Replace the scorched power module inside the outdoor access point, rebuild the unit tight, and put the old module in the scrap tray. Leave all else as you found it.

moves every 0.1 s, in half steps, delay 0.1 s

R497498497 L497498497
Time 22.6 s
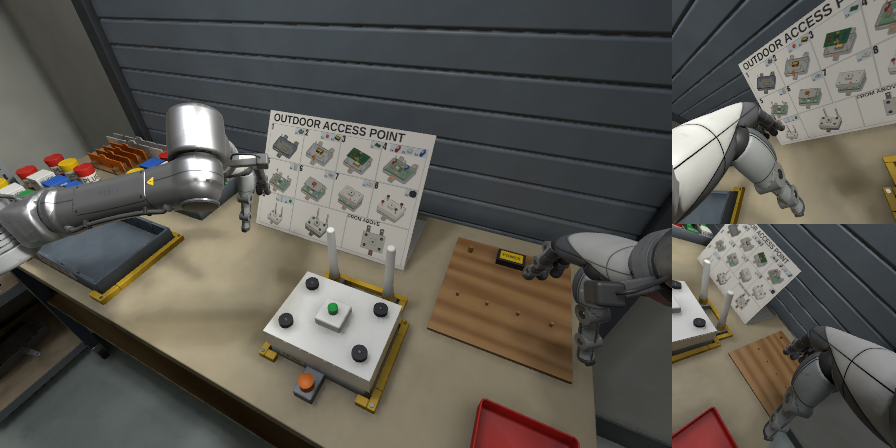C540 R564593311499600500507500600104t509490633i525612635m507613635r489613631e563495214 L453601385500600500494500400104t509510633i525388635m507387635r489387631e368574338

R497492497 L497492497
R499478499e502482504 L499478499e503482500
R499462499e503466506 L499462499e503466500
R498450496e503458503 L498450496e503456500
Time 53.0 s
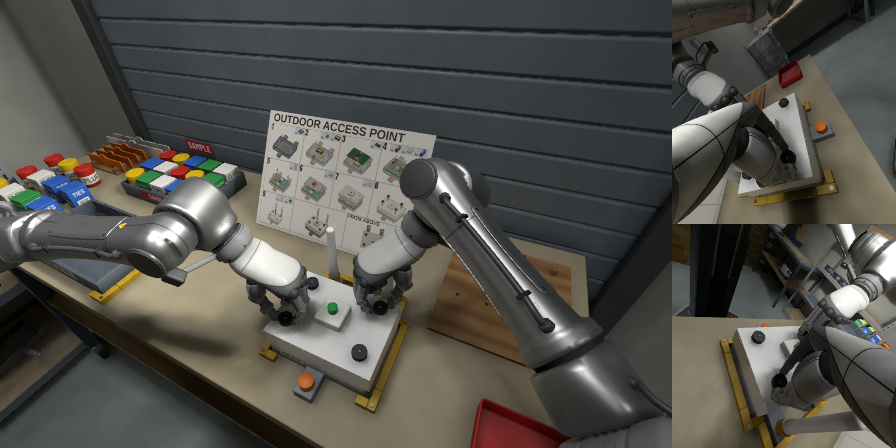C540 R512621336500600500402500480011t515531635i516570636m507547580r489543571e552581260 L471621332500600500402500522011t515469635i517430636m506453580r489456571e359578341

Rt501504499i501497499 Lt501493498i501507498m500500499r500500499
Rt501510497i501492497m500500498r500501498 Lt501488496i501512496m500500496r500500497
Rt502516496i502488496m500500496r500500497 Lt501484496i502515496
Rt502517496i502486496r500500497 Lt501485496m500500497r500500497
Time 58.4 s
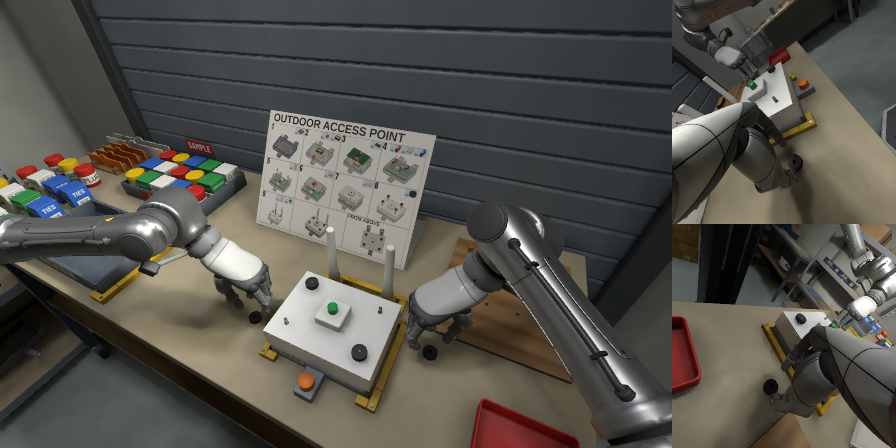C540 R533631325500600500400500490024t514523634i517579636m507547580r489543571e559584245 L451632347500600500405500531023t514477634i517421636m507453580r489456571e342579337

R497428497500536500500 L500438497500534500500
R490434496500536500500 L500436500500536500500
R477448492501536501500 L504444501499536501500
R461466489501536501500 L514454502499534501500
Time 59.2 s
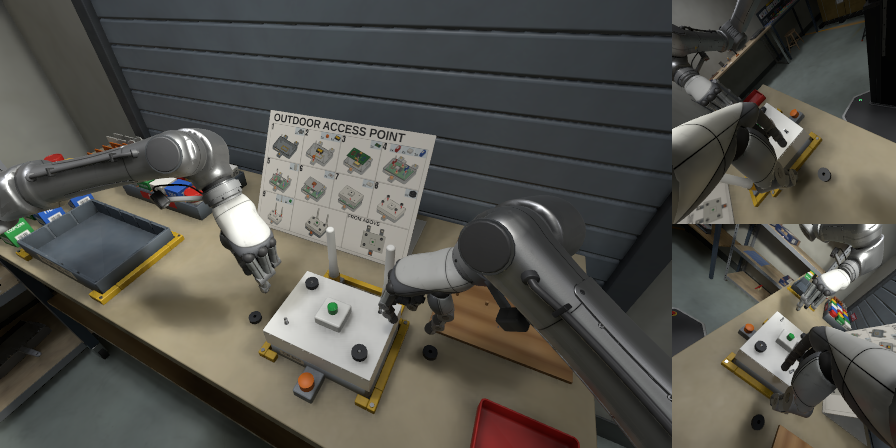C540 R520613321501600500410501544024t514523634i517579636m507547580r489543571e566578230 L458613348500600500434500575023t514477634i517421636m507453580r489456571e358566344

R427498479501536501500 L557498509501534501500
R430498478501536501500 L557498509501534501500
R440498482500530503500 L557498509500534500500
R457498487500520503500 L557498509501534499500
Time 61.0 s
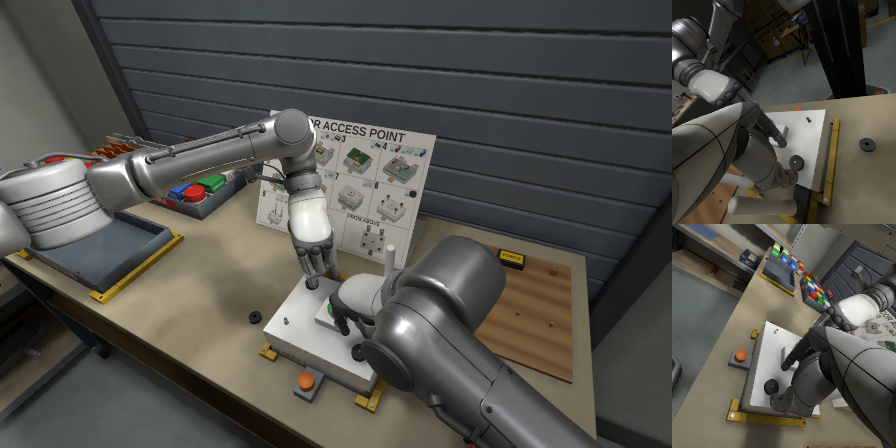C540 R501616316500600500430500572024t514523634i517579636m507547580r489543571e564585226 L481616352500600500475500597023t514477634i517421636m507453580r489456571e402562338

R497532497 L496530499
R499522499 L497522497
R497510500 L497510497500498500500
hold
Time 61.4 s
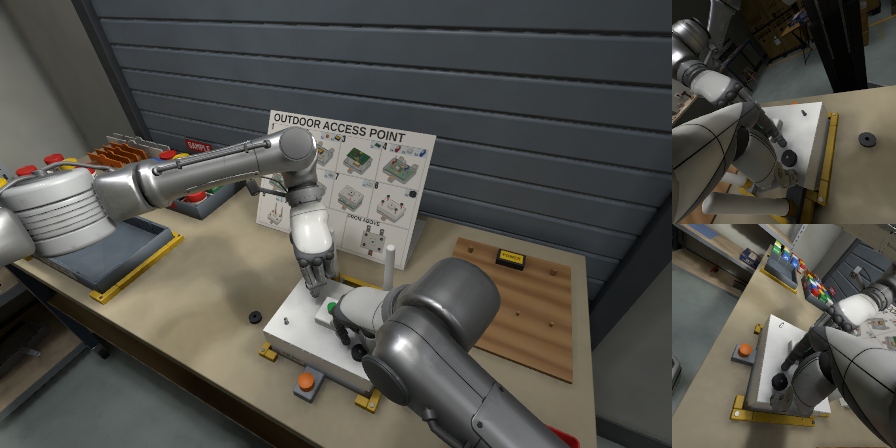C540 R501623316500600500431499572024t514523634i517579636m507547580r489543571e562589224 L481622352500600500474500597023t514477634i517421636m507453580r489456571e402564337

hold
hold
Rt500503500i499495499 Lt501497500i500504500
Rt501506500i500492499 Lt501493500i500507500
Rt502509500i500489500 Lt502490500i500510500
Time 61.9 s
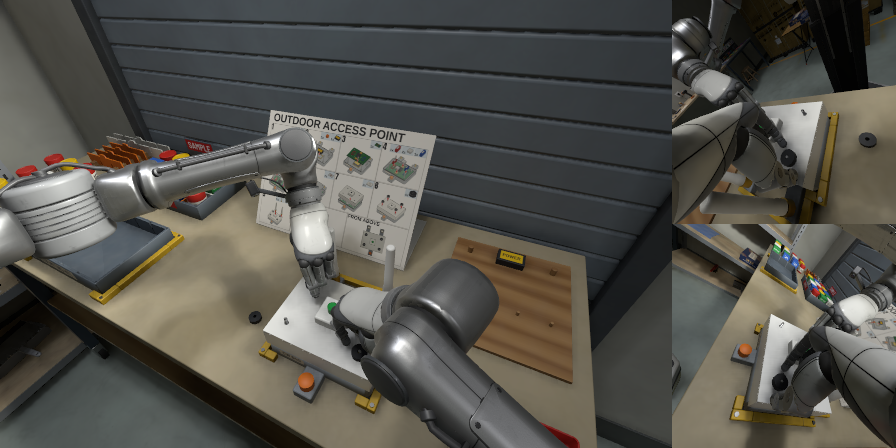C540 R501623316500600501431499572022t514524634i516577635m507547580r489543571e562589224 L481622352500600500473500596021t514475634i517423636m507453580r489456571e402565337

Rt500501500i500498500 Lt500497499i500503499
Rt500506499i500494499m500500499r500500499 Lt501490498i501511497m500500498r500500498
Rt501516496i502485495m500500497r500500497 Lt501482495i502518494m500500496r500500497
Rt502525492i503476492m500500496 Lt501483495i502516495r500500497
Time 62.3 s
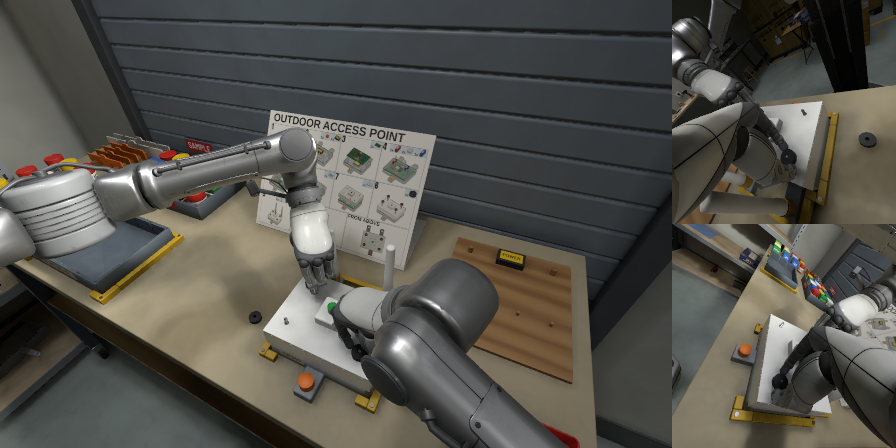C540 R501623316500600501430499572011t515530634i517569635m507547580r489543571e562589224 L481622352500600500473500596010t515469634i517431635m507453579r489456570e402565337

Rt502524492i504478492r500500497 Lt501483495i502516495m500500497r500500497
R497498497500478500500t502523492m500500497r500500497 L496498499500478500500t501482495m500500497r500500497
R499498499499438499500t502523492m500500497r500500497 L496498499500436500500t501482495i503516495m500500497r500500497
R496498499499408499500t502523492m500500497r500500497e501466564 L496498499501408499500t501479493i503519494m500500497r500499497e393522526
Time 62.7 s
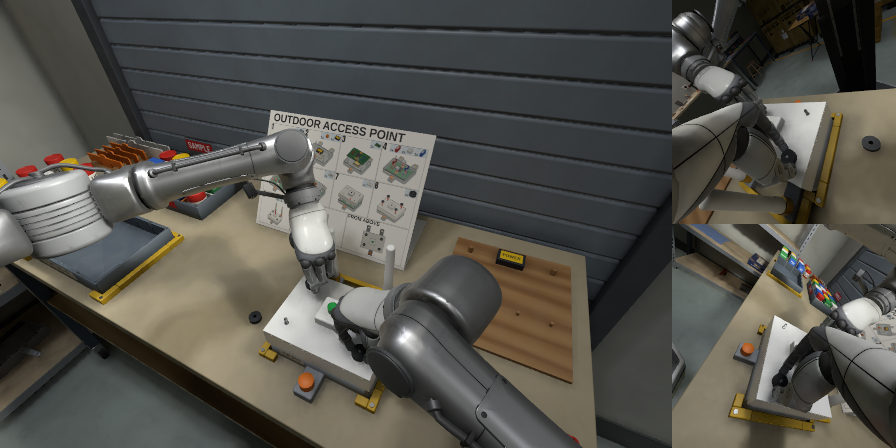C540 R501623316500600501422499562008t516533633i518567635m507547575r489543567e563588225 L481622352499600500461500592009t516468634i517432634m507453575r489456566e400565338

R496498499500400500500t502522492m500500497r500501497 L493498499501400499500t502477492i504521492m500500497r500499497
R496498499500398500500t502523492m500500497r500501497 L494500497500398497500t502477492i504523492m500500497r500499497
R497498497499398499500t502523492m500500497r500501497 L497500497500398497500t502478492m500500497r500499497
R497498497497420500500t502523492m500500497 L496498496500420497500t502478492m500500497
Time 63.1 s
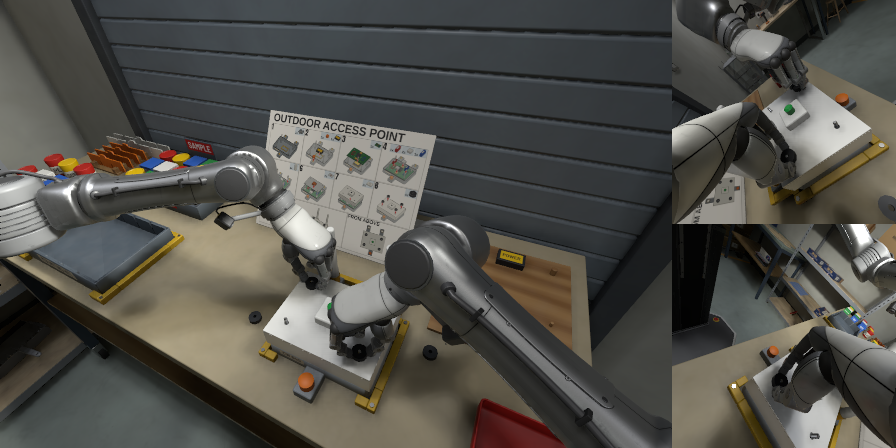C540 R501623316499600501400500492008t516533633i518567635m507547571r489544563e561582239 L481622353499600501409499541008t516467634i518432635m507453571r489455562e377569343

R496498499497462500500t502523492m500501498r500501498 L497498494498462496500t502477492m500499498r500499499
R497498497499490499500t502523492m500501498 L498498493500490497500t502478492i502523491m500499498r500499499
Rt503523492m500501499r500502499 Lt502478492m500499499
Rt503523492m500501499 Lt502477492
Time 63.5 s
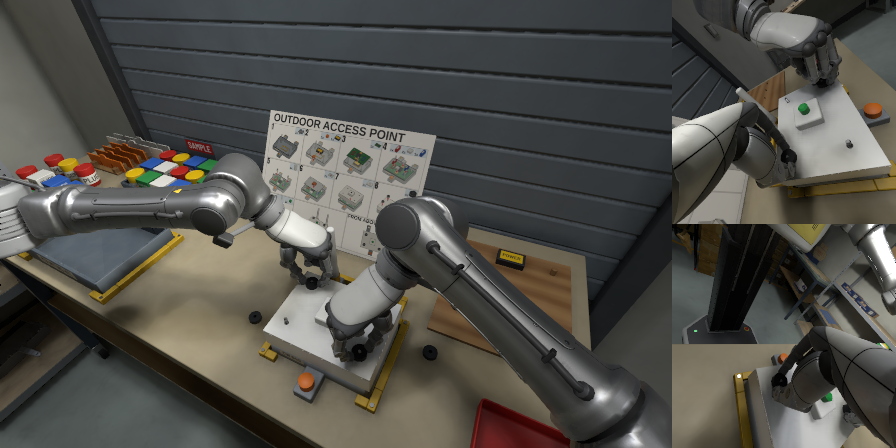C540 R501623316499600500406499466009t516533634i519567635m507548568r489545561e558580249 L481622353500600500401500515009t516467634i518432635m507452568r489454560e370570343

Rt501512497i500489497r500501500 Lt501488497i501511497
Rt500501500i500500501m500500501r500499500 Lt500499500i501500500
Rt500499500i500501500m500499501 Lt500501500i501500500
Li501500500
Rt500500499i500501499 L497500497t500500499i500499500
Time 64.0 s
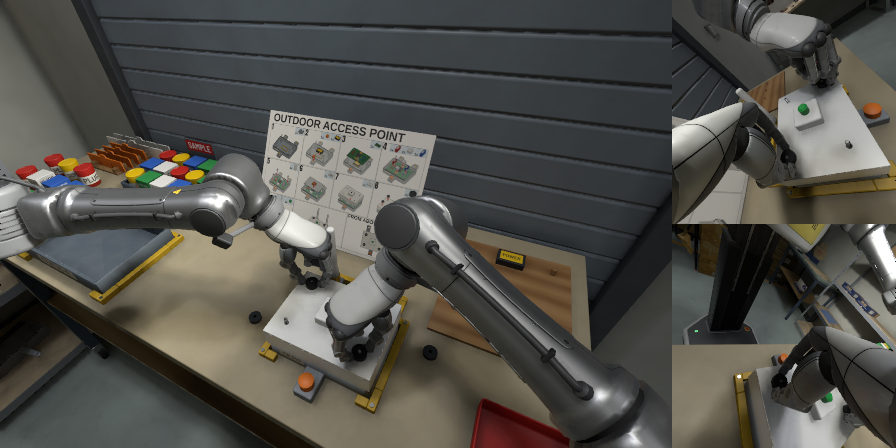C540 R501622316499600500406499466011t515531634i518568635m507548569r489546560e558580249 L481622352500600500401500515011t515469634i519431635m507452568r489454560e370570343

Lt500501500
R499498499500508500500 L497500500500522500500i500499500
R499498499500524500500 L497498500500564503500
R497498506500528500500t500501500 L497496500501592501500
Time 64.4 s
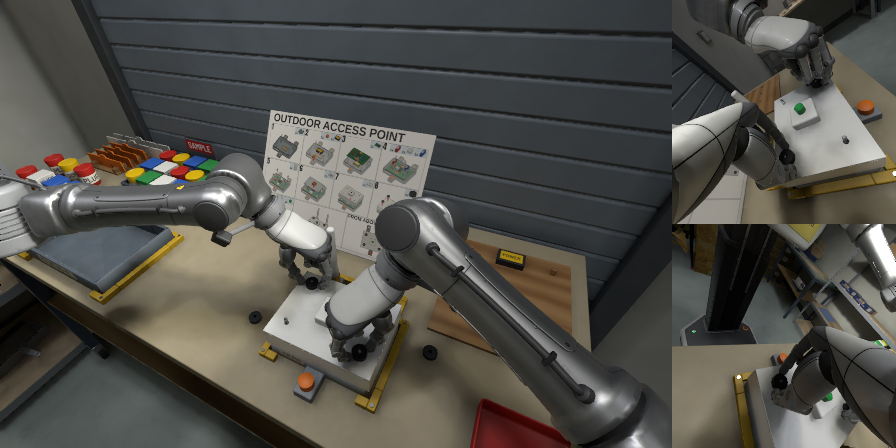C540 R501623316499600500404499471013t515530633i518569634m507548569r489546560e558581248 L481623352500600500404500528014t515470634i519429635m507452568r489454560e371570343

R495496520t500503500i499500500m500499511r500498511 L500496497499604499500
R500494530501504499500t500509498i499493498m500499508r500498508 L493494493499588499500
R518496528t501515496i501486496m500500503r500500503 L480494484497546500500m500501501r500501501
R525496496t499496501i499505501m500500502r500500503 L471494487i500501500
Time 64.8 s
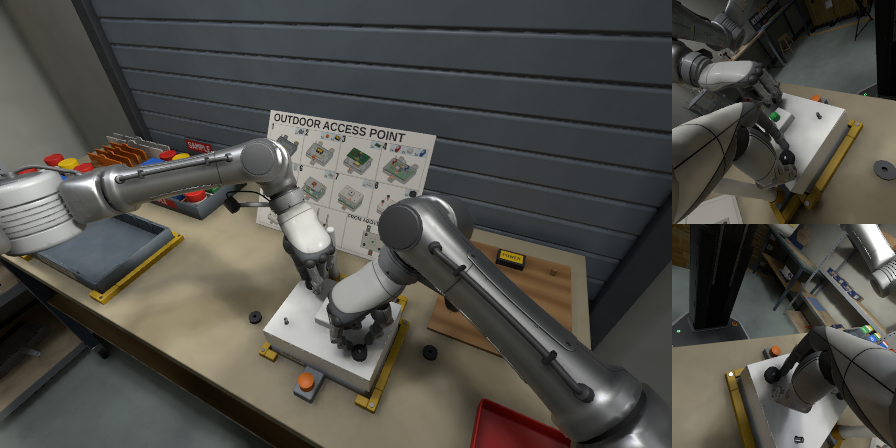C540 R502622321500600500402499481005t516535632i517566634m507546577r489544568e558581249 L480622351501600500441501581014t515471634i519429635m507452568r489454560e386567342

R519496447 L469496501i499500500m500501503r500501502
R497498424i499512503r500499504 L488496522t500501500m500501506r500501506
R459508426i499508502m500500502 L527496541501500501500i498499500m500500507r500502507
R512498522504502498500i500505502m500501502 L502494480501500499500i498501499m500500506r500501506 B500500500
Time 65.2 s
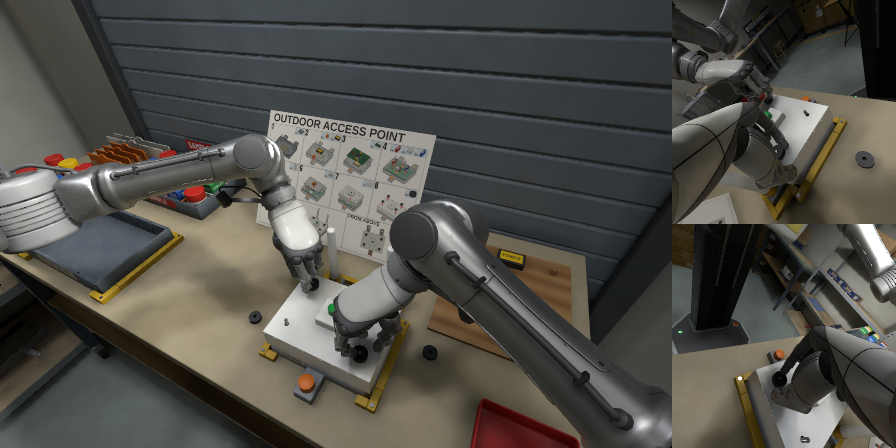C540 R503621313500600501402500482014t515530634i516573635m507546578r489543571e561579242 L476622354500600499443501582015t515471634i519426636m507453573r489455564e384567342

R535490557504502501500i500499500 Li495503499
Lm500500502
Ri500494499 Lm500500502r500500502
R500502497i500494499 Lm500500502
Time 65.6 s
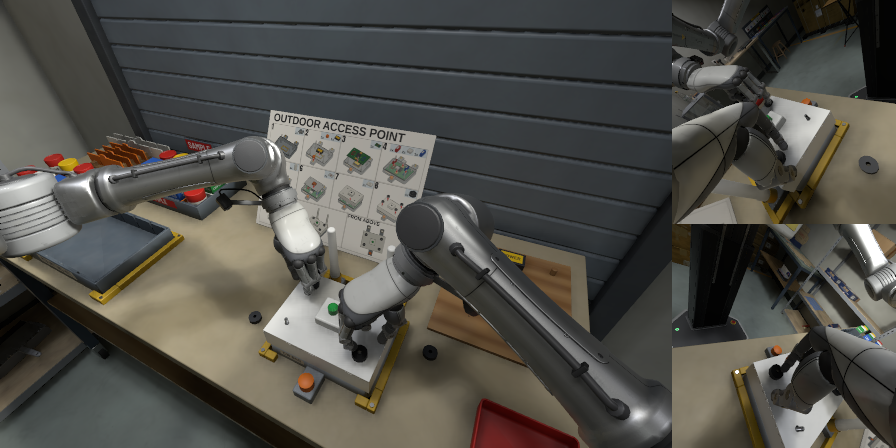C540 R505620318499600502402499482017t515529634i516576636m507547580r489543571e560579245 L476622352501600499443501582014t515471634i516428635m507453577r489456569e384568342

Rt500498500i500496499 Lt500501500i500498500m500500502r500500502
Rt499495500i500500499 Lt499505500i500495500
Rt499494500i501501499 L497498500t499506500i500494500
Ri500502499
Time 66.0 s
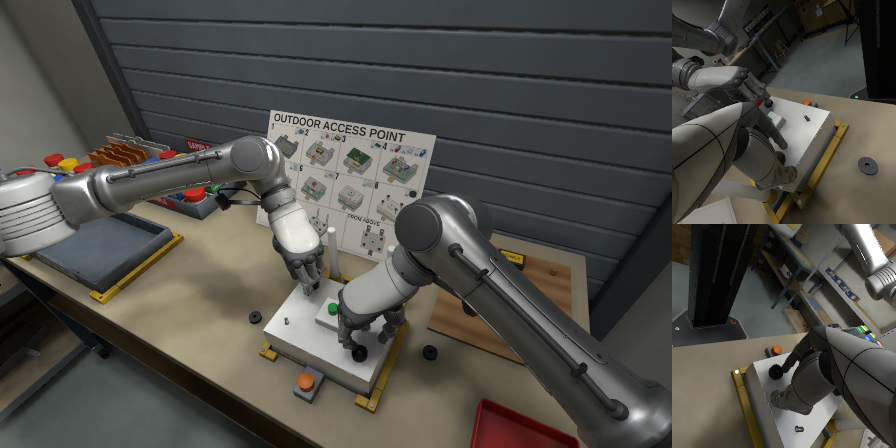C540 R505620318499600503402499482020t514526634i516576635m507547580r489543571e560580245 L476622351501600499443501582019t515474634i516425635m507453579r489456571e384568342

hold
Ri500501500 Lm499500501
hold
Ri501501501
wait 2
R497498497
R497492497499500499500i500502501 L499492499
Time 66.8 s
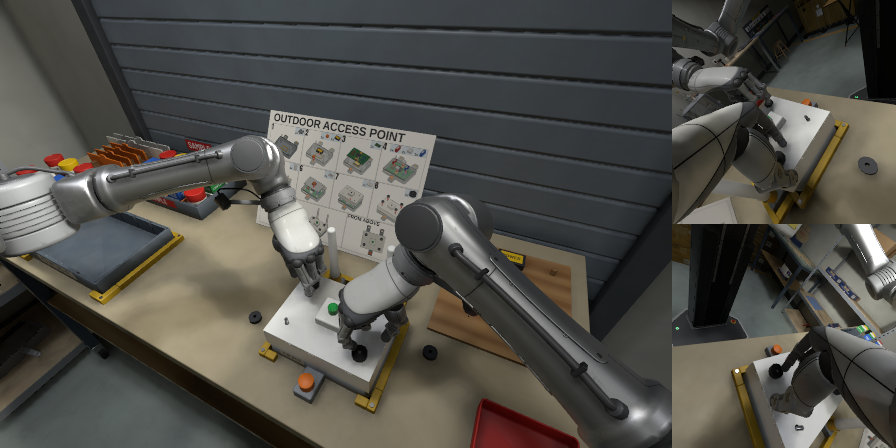C540 R506620318499600503402500482024t514523634i516578635m507547580r489543571e560579245 L476622352501600499443501582024t514477634i516421636m506453580r489456571e383568342

R497484497497500497500 L499484499501500501500
R491482495 L497476497
R483484489497500497500i500499500 L497470497
R478488488 L504474498
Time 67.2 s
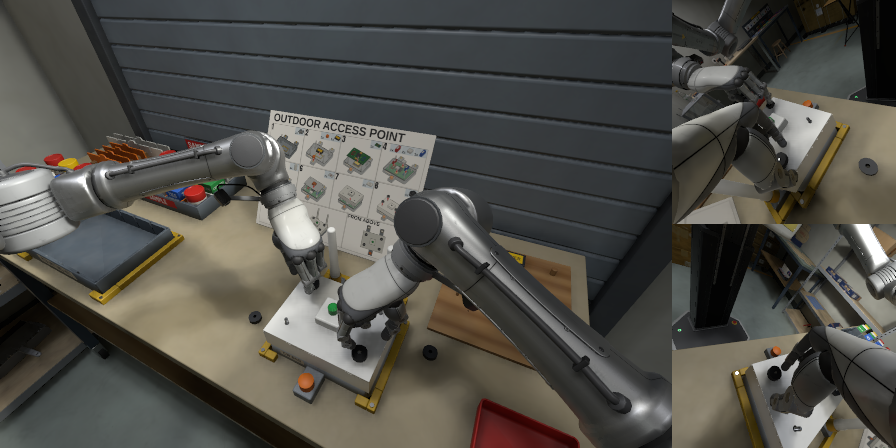C540 R505618318500600501402500482025t514523634i517580636m507547580r489543571e561578245 L476619352500600500443500582024t514477634i516421636m506453580r489456571e384566342

R478494488 L514486499501500501500e527484498
R484498491 L520494499
L518496501500500500500
L510498501
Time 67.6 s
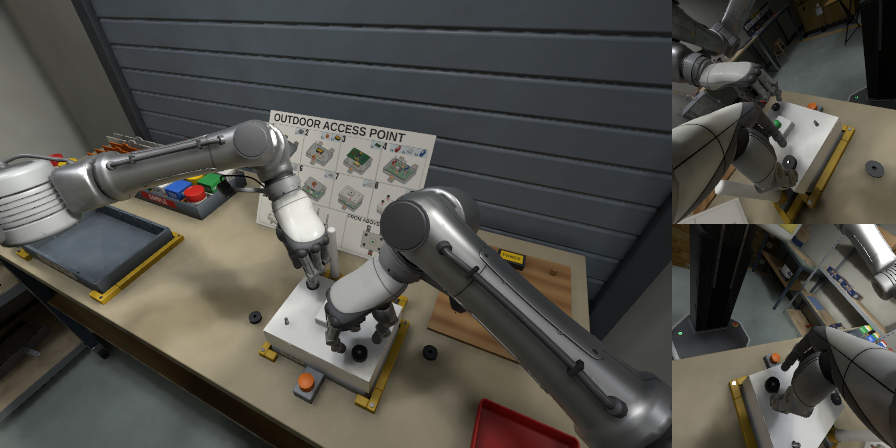C540 R501617316501600500402501482025t514523634i517579636m507547580r489543571e561578246 L479616352500600500443499582024t514477634i516421636m506453580r489456571e387563342

hold
hold
hold
L497498497
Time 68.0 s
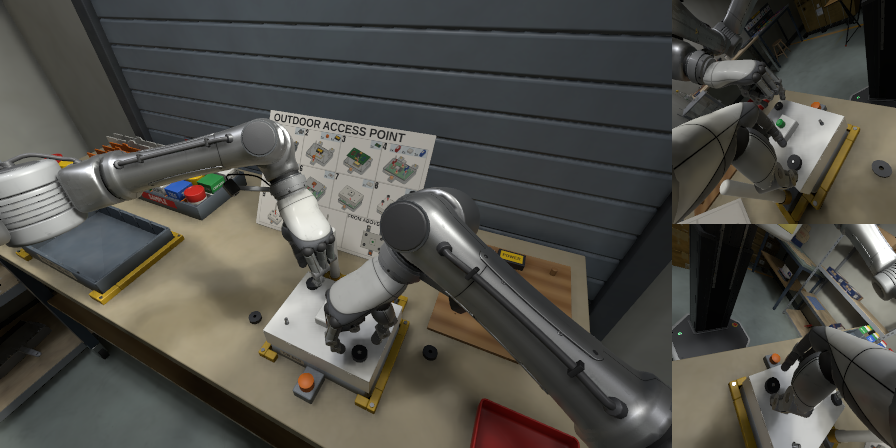C540 R501617316501600500402501482025t514522634i517579636m507547580r489543571e561578246 L481615352500600500443500582024t514477634i517421636m506453580r489456571e389563342

hold
hold
hold
R499508499t500503500i499497499 L499504499t501497500i500503500
R498520496t500507499i500491498m500500499 L499512499t501492499i501508499m500500499
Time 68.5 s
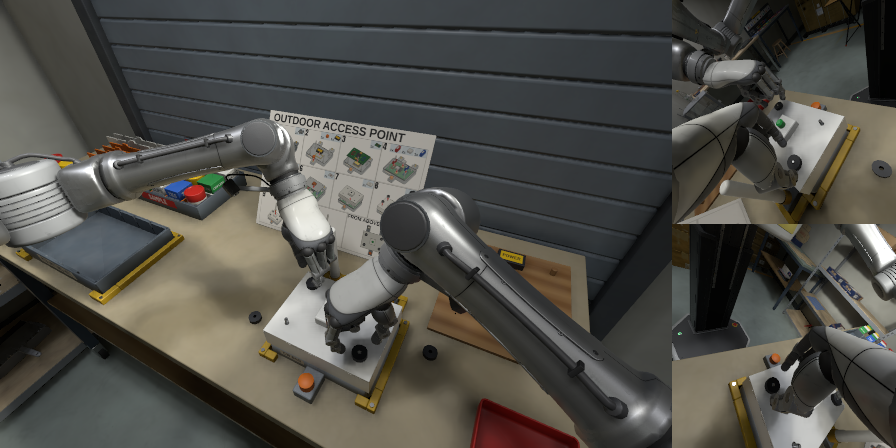C540 R501617316501600500402501482024t514523634i517579636m507547580r489543571e561578246 L481616352500600500443500582024t514477634i517421636m506453580r489456571e389563342

R498524496501500501500t500501500i500498500m499500500 L500520497t500499500i500501500m500499500
R498522496t500504499i501496499 L500522497t500495499i500505499
Rt500498501i500503501m500500501 L500520497t500502500i499498500m500500501
R499502499500500500500 L500514497
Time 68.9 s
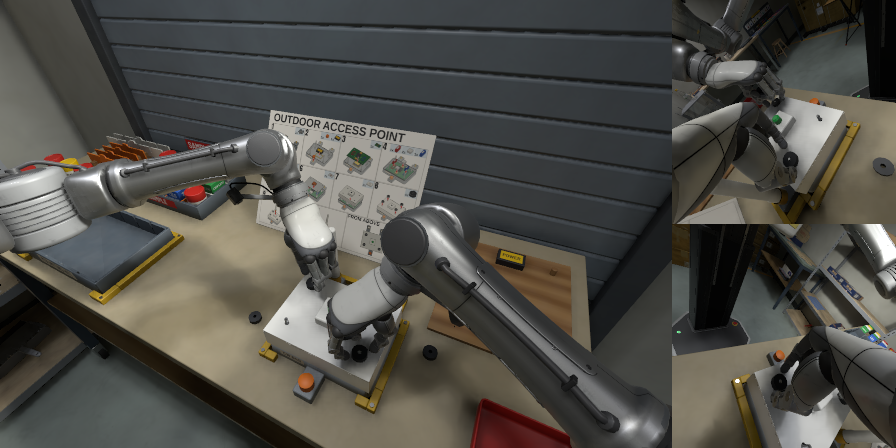C540 R502622315500600501402500482017t515527634i517574635m506547580r489543571e560581244 L481620352500600500443500582017t515472633i517426635m506453580r489456571e390565341

L499506499t499503501
hold
hold
L497498497
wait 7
R496500499 L496500499
R496502499500506500500 L496502499500506500500
